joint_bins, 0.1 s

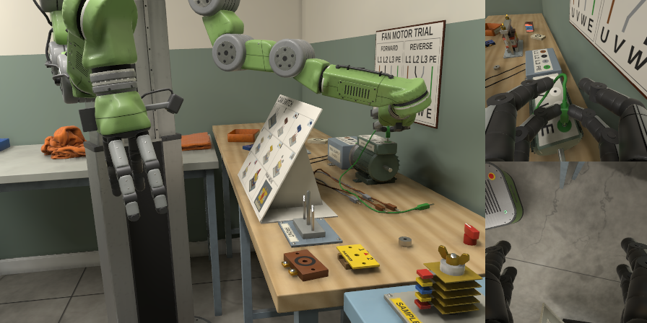R joints 10 -2 69 46 130 141 129, 554 -259 194, 8 6 -100, 98 -20 7, 126, tips 18 -74 147, 18 74 147, -18 74 147, -18 -74 147. L joints 23 22 49 7 69 133 -30, 400 569 185, -65 65 -38, 71 70 -1, 29, tips 19 22 147, 18 -23 147, -18 -12 146, -18 9 145. Torso joints 819. Base. Camera 1110 -465 381, -79 57 -24, 59 81 -4

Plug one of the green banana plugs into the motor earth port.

128 127 128 128 128 128 128 255 128 128 128 128 128 128 128 128 128 128 128 128 127 129 128 128 128 129 128 59 128 128 128 128 128 128 128 128 128 128 128 128 128 128 128 128
